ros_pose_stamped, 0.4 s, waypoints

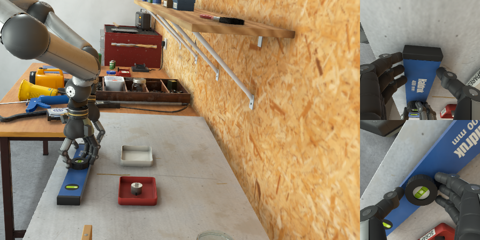R 422 -293 784, 1 0 -100, 92 39 1, 60, tips 0 -36 145, 23 33 146, 0 41 147, -23 34 146. L 485 -134 773, -9 -27 -96, 94 -35 1, 54, tips 0 37 145, 23 -35 147, 0 -34 147, -23 -29 146. Base. Camera 147 -1470 1320, 45 84 -30, 89 -45 8
right_pose: {position: {x: 0.4222, y: -0.2927, z: 0.7842}, orientation: {x: 0.552, y: 0.834, z: 0.003, w: 0.003}}
right_gripper: {position: 0.0598}
right_thumb: {thumb_x: 0.0000, thumb_y: -0.0364, thumb_z: 0.1448}
right_index: {index_x: 0.0230, index_y: 0.0330, index_z: 0.1461}
right_middle: {middle_x: 0.0000, middle_y: 0.0411, middle_z: 0.1472}
right_ring: {ring_x: -0.0230, ring_y: 0.0339, ring_z: 0.1464}
left_pose: {position: {x: 0.4854, y: -0.1338, z: 0.7732}, orientation: {x: 0.814, y: 0.563, z: -0.116, w: 0.088}}
left_gripper: {position: 0.0540}
left_thumb: {thumb_x: 0.0000, thumb_y: 0.0372, thumb_z: 0.1447}
left_index: {index_x: 0.0230, index_y: -0.0354, index_z: 0.1465}
left_middle: {middle_x: 0.0000, middle_y: -0.0344, middle_z: 0.1466}
left_ring: {ring_x: -0.0230, ring_y: -0.0294, ring_z: 0.1460}
base: {forward: 0.0000, left: 0.0000, turn_left: 0.000}

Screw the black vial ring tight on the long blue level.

right_pose: {position: {x: 0.4244, y: -0.2943, z: 0.7847}, orientation: {x: 0.149, y: 0.989, z: 0.003, w: 0.004}}
right_gripper: {position: 0.0704}
right_thumb: {thumb_x: 0.0000, thumb_y: -0.0440, thumb_z: 0.1447}
right_index: {index_x: 0.0230, index_y: 0.0413, index_z: 0.1461}
right_middle: {middle_x: 0.0000, middle_y: 0.0440, middle_z: 0.1465}
right_ring: {ring_x: -0.0230, ring_y: 0.0416, ring_z: 0.1464}
left_pose: {position: {x: 0.4850, y: -0.1347, z: 0.7699}, orientation: {x: 0.813, y: 0.564, z: -0.118, w: 0.080}}
left_gripper: {position: 0.0378}
left_thumb: {thumb_x: 0.0000, thumb_y: 0.0317, thumb_z: 0.1445}
left_index: {index_x: 0.0230, index_y: -0.0304, index_z: 0.1461}
left_middle: {middle_x: 0.0000, middle_y: -0.0303, middle_z: 0.1462}
left_ring: {ring_x: -0.0230, ring_y: -0.0287, ring_z: 0.1460}
base: {forward: 0.0001, left: -0.0001, turn_left: 0.000}
